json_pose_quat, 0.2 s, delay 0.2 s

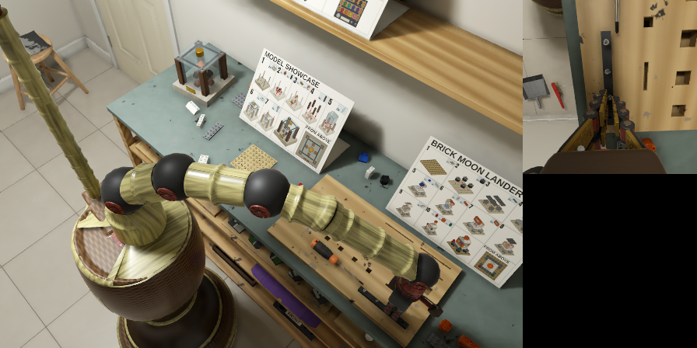R 480 -655 58, 0 0 -100, 99 15 0, 8. Base. Camera -65 -753 1298, 35 47 -81, 79 -61 -1
{"arm": {"position": [0.480, -0.655, 0.058], "rotation": [0.002, 0.652, 0.758, -0.001], "gripper": 0.008}, "base": [0.000, 0.000, 0.000]}

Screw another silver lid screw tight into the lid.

{"arm": {"position": [0.480, -0.633, 0.092], "rotation": [0.001, 0.637, 0.771, 0.000], "gripper": 0.000}}
